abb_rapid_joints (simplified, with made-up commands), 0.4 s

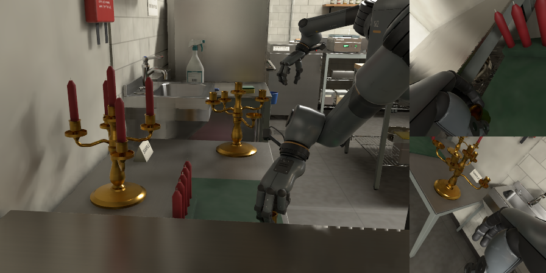R joints 97 142 -119 95 134 -59 -71, 266 -649 1025, 0 -1 -100, 91 42 -1, 38, tips 17 19 123, 26 74 125, 6 74 124, -13 40 66. L joints 64 75 -112 132 28 -84 151, 422 283 867, 1 0 -100, -52 -86 0, 20, tips 17 -28 123, 25 -65 124, 6 -65 124, -13 -42 57. Torso joints 726. Base. Camera 510 1035 1280, 8 -95 -30, -100 -8 1
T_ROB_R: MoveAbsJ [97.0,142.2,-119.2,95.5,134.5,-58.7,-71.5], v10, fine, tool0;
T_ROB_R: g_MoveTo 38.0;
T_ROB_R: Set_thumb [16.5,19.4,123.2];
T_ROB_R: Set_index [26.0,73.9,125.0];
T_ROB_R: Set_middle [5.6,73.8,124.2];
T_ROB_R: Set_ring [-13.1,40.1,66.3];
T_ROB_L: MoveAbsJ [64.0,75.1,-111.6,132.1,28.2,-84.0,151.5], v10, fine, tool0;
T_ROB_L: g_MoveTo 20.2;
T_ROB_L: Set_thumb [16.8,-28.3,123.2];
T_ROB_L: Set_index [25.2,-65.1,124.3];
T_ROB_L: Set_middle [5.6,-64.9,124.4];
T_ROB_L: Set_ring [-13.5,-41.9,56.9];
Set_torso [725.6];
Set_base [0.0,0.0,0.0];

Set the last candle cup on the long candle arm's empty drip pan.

T_ROB_R: MoveAbsJ [97.0,142.2,-119.2,95.4,134.5,-58.8,-71.5], v10, fine, tool0;
T_ROB_R: g_MoveTo 38.1;
T_ROB_R: Set_thumb [16.1,19.3,123.1];
T_ROB_R: Set_middle [5.6,73.8,124.1];
T_ROB_R: Set_ring [-13.3,40.8,66.4];
T_ROB_L: MoveAbsJ [70.9,71.9,-108.0,136.1,33.7,-87.9,145.0], v200, fine, tool0;
T_ROB_L: g_MoveTo 5.7;
T_ROB_L: Set_thumb [18.1,-41.2,119.9];
T_ROB_L: Set_index [24.3,-58.1,122.5];
T_ROB_L: Set_middle [5.6,-58.7,122.2];
T_ROB_L: Set_ring [-13.3,-41.5,57.2];
